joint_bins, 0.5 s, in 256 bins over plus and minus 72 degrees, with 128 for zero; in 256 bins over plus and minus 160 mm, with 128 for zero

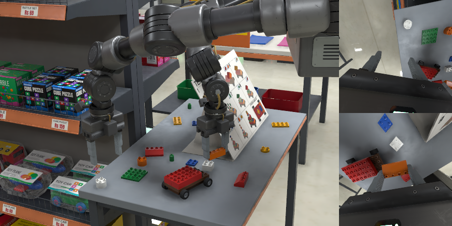R joints 70 5 -114 107 -71 -26 59, 339 -56 92, 0 0 -100, -73 -68 0, 62. L joints 83 -5 -127 40 -60 22 -77, 640 100 149, 0 0 -100, -65 -76 0, 74. Torso joints 885. Base. Camera 269 1327 788, 14 -92 -38, -99 -13 -4

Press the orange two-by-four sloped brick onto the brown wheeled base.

130 126 131 117 129 134 181 122 128 128 128 128 128 128 128 173 128 128 128 128
